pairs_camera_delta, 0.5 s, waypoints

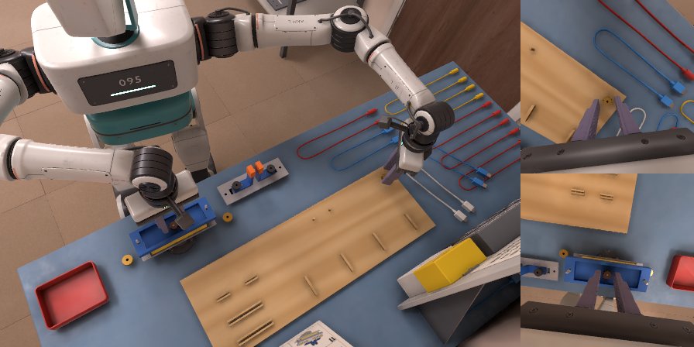R -198 111 853, -8 45 89, -86 42 -29, 29. L 348 1 1028, -7 45 89, 25 -86 45, 34. Base. Camera 923, 8 -45 -89

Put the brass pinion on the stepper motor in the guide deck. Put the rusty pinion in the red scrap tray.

R: position x=-1 y=+6 z=+11 rotation rx=+0.0 ry=+0.1 rz=+0.0 | L: position x=-1 y=+6 z=+11 rotation rx=-0.4 ry=-0.1 rz=+0.0 | base forward=+0 left=+0 turn_left=+0.0
